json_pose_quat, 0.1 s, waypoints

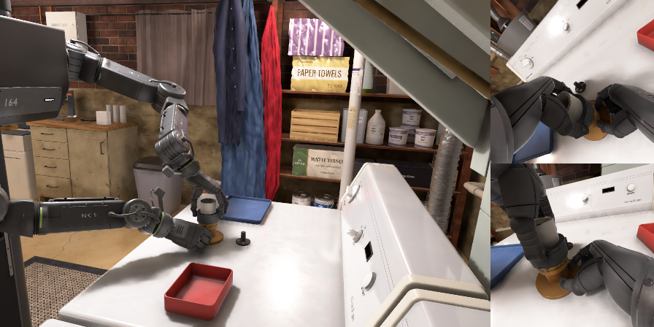R 523 79 14, 22 75 -62, 96 -27 2, 10, tips 18 23 103, 16 54 104, 5 36 61, -8 34 54, -18 33 49. L 530 103 75, 0 0 -100, -99 -13 0, 55, tips 13 -5 105, 18 -73 105, 3 -73 105, -11 -72 102, -23 -73 92. Base. Camera 766 -728 424, -16 96 -23, 98 17 3
{"right": {"position": [0.523, 0.079, 0.014], "rotation": [0.253, -0.715, -0.549, -0.352], "gripper": 0.010, "thumb": [0.018, 0.023, 0.103], "index": [0.016, 0.054, 0.104], "middle": [0.005, 0.036, 0.061], "ring": [-0.008, 0.034, 0.054], "little": [-0.018, 0.033, 0.049]}, "left": {"position": [0.530, 0.103, 0.075], "rotation": [0.002, -0.751, 0.660, 0.000], "gripper": 0.055, "thumb": [0.013, -0.005, 0.105], "index": [0.018, -0.073, 0.105], "middle": [0.003, -0.073, 0.105], "ring": [-0.011, -0.072, 0.102], "little": [-0.023, -0.073, 0.092]}, "base": [0.000, 0.000, 0.000]}

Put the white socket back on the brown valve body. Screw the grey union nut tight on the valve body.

{"right": {"position": [0.521, 0.081, -0.002], "rotation": [0.251, -0.721, -0.550, -0.339], "gripper": 0.018, "thumb": [0.013, 0.018, 0.104], "index": [0.013, 0.061, 0.105], "middle": [0.005, 0.037, 0.061]}, "left": {"position": [0.529, 0.104, 0.073], "rotation": [-0.001, -0.508, 0.861, 0.002], "gripper": 0.037, "thumb": [0.015, -0.040, 0.097], "index": [0.017, -0.054, 0.103], "middle": [0.004, -0.063, 0.103], "ring": [-0.011, -0.069, 0.102], "little": [-0.023, -0.071, 0.092]}}
